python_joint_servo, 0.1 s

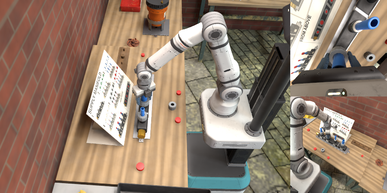R joints -3 17 120 -1 42 62, 493 18 98, 0 -1 -100, -86 -52 0, 58. Torso joints 429. Base. Camera 476 941 1276, 1 -63 -78, -100 -2 1
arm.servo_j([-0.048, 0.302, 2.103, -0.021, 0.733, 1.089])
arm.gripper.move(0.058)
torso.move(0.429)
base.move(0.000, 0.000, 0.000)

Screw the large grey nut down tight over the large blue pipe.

arm.servo_j([-0.044, 0.295, 2.115, -0.003, 0.718, 1.430])
arm.gripper.move(0.053)
